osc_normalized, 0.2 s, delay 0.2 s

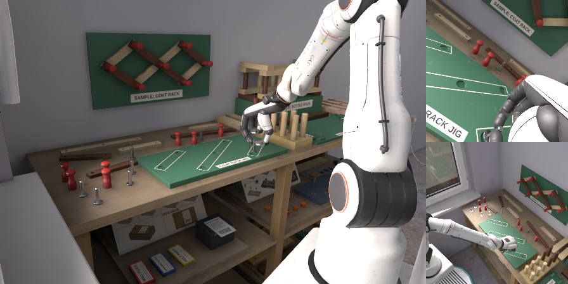R 525 -362 52, 3 -1 -100, 97 -23 4, 0, tips 24 52 154, 26 78 157, 9 63 91, -14 60 82, -31 59 74. Base. Camera -38 579 444, 59 -74 -34, -77 -63 3

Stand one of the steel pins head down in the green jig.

[0.004, -0.010, -0.041, 0.000, 0.000, 0.000, 0.99, 0.000, 0.000, 0.000, 0.000, 0.000, 0.000, 0.000, 0.000, 0.000, 0.000, 0.000, 0.000, 0.000, 0.000, 0.000, 0.000, 0.000, 0.000]
